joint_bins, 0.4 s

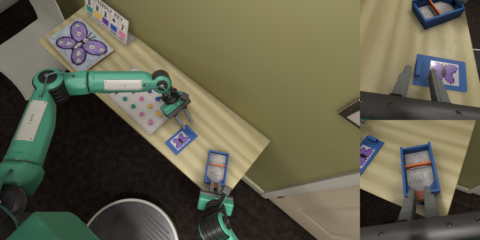R joints 44 46 -61 134 -146 77 46, 505 -117 75, 57 32 -76, 49 -87 1, 14. L joints 74 43 -86 87 -61 59 -66, 627 125 56, -8 -68 -72, -99 12 0, 32. Torso joints 584. Base. Camera 355 -78 1006, 26 23 -94, 66 -75 0

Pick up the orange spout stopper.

124 128 126 125 123 124 127 0 128 128 128 128 128 128 128 73 128 128 128 128
